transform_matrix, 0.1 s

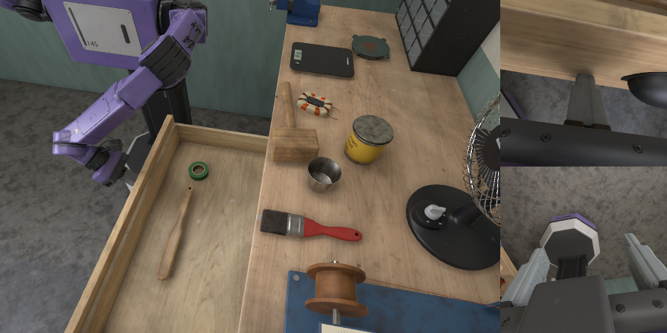R 480 -200 1028, 0 0 -100, 0 -100 0, 94. L 481 180 747, 0 71 -71, 100 0 0, 0. Camera 886 530 1476, -59 -5 -81, -15 99 5
right matrix: 1.000 0.000 0.001 0.480 0.000 -1.000 0.002 -0.200 0.001 -0.002 -1.000 1.028; gripper: 0.094
left matrix: 0.001 1.000 0.002 0.481 0.707 -0.003 0.708 0.180 0.708 0.001 -0.707 0.747; gripper: 0.000

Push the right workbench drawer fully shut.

right matrix: 1.000 0.000 0.001 0.480 0.000 -1.000 0.001 -0.200 0.001 -0.001 -1.000 1.028
left matrix: -0.001 1.000 0.006 0.481 0.687 -0.003 0.727 0.215 0.727 0.004 -0.687 0.747
